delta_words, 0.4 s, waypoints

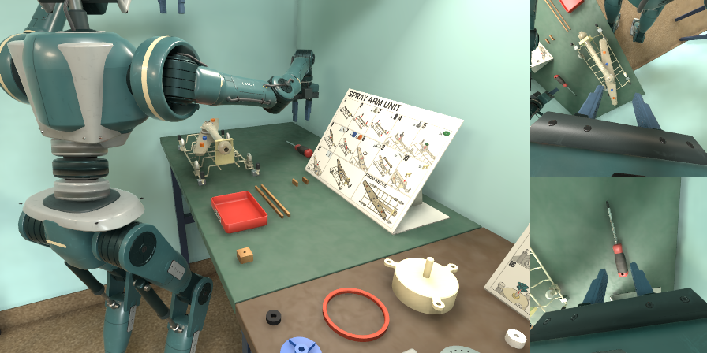R 135 330 1243, 0 100 0, 91 0 41, 41. L -275 -29 1119, -2 100 1, -94 -2 35, 52. Base. Camera 466, 0 42 91, 100 0 0

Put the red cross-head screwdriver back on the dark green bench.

done
